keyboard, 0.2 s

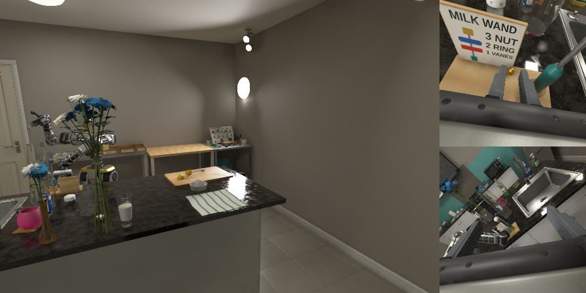R -1524 155 1934, 26 25 -93, -90 42 -14, 110. L -1124 547 1578, 38 47 -80, -91 0 -43, 22. Base. Camera 608, 0 18 98, 100 1 0

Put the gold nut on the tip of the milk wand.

L> d5 f14 s13
